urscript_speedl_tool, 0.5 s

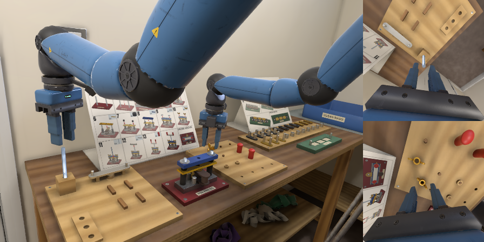R 135 340 838, 0 100 -1, 95 0 -33, 36. L -278 238 562, 0 100 0, -38 0 -93, 28. Base. Camera 1204, 2 30 96, 100 -7 0

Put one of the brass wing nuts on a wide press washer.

speedl(in_tool([0.012, -0.002, 0.006, 0.00, 0.01, -0.29]), a=5) # right
rq_move(158) # right
speedl(in_tool([0.000, 0.000, 0.000, 0.00, 0.00, 0.00]), a=5) # left
rq_move(179) # left
set_base([0.000, 0.000, 0.000])
